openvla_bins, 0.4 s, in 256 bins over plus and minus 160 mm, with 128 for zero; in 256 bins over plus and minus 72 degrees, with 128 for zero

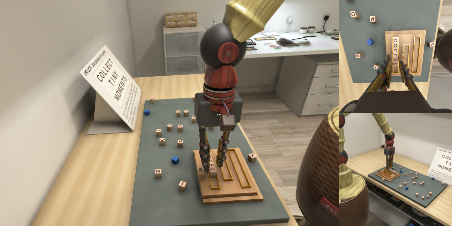R 108 117 522, 4 85 52, 100 -7 3, 23. Camera 472, -5 -85 -53

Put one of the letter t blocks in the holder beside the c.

120 93 172 126 94 107 64
